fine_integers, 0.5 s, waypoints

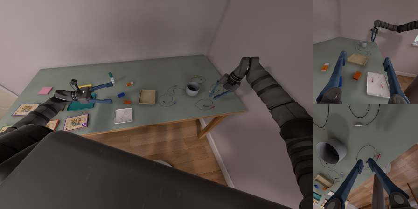R 644 -218 85, -2 24 -97, -31 -92 -22, 16. L 417 415 159, 49 -87 -7, -87 -49 -2, 124. Camera 89 21 636, 55 17 -82, 29 -96 0
64398,-21801,8451,-28711,4604,828,1600,41735,41468,15939,16331,-9790,15402,12400

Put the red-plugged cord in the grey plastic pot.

61939,-25440,5046,-29271,11482,-12,1600,41733,41459,15950,16326,-9791,15403,12400
